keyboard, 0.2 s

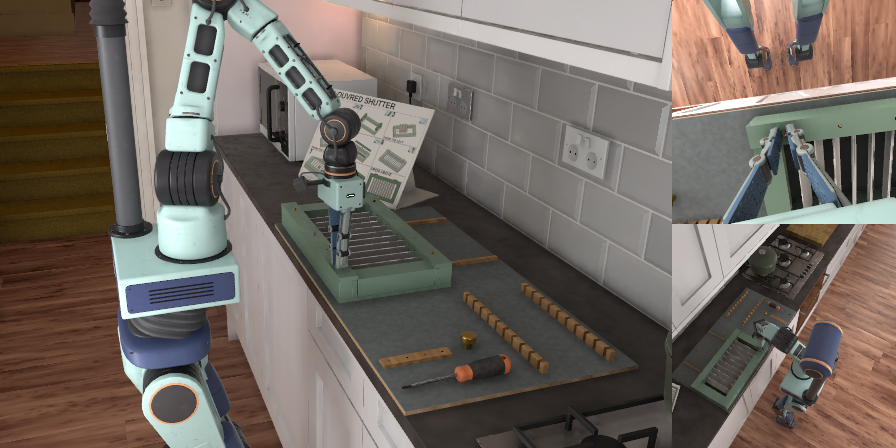R 12 625 1406, 0 100 0, -43 0 90, 15. Base. Camera 712, 0 36 93, 100 -1 0

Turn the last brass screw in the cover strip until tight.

> r1 q2 z7
